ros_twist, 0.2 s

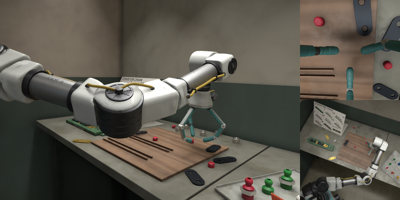R 180 -808 32, 11 1 -99, -99 -10 -11, 47, tips 0 -30 167, 26 15 167, -26 15 168. Base. Camera -528 -595 285, 99 -7 -13, -6 -100 2

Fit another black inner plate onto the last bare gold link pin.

twist: {linear: {x: -0.134, y: -0.183, z: -0.043}, angular: {x: 0.01, y: -0.04, z: 0.35}}
gripper: {position: 0.047}
thumb: {thumb_x: 0.000, thumb_y: 0.000, thumb_z: 0.000}
index: {index_x: 0.000, index_y: 0.000, index_z: 0.000}
middle: {middle_x: 0.000, middle_y: 0.000, middle_z: 0.000}
cmd_vel: {linear: {x: 0.000, y: 0.000}, angular: {z: 0.00}}
